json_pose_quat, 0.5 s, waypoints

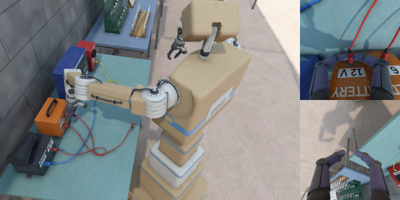R 375 -321 203, 23 -8 -97, 32 95 0, 23, tips 0 -20 146, 0 19 147. L 511 389 40, 12 9 -99, -58 81 0, 6, tips 0 12 128, 0 -11 129. Base. Camera -320 732 1037, 44 -55 -71, -72 -69 8
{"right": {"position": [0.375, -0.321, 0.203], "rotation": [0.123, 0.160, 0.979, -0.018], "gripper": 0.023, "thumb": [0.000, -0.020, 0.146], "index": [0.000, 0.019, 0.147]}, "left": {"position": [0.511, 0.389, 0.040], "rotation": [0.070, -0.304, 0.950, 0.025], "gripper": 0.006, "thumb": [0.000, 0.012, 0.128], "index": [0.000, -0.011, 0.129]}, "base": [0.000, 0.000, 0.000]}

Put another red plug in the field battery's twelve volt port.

{"right": {"position": [0.375, -0.321, 0.202]}, "left": {"position": [0.523, 0.398, 0.043], "rotation": [0.100, -0.302, 0.947, 0.035], "gripper": 0.000, "thumb": [0.000, -0.006, 0.114], "index": [0.000, 0.019, 0.105]}}
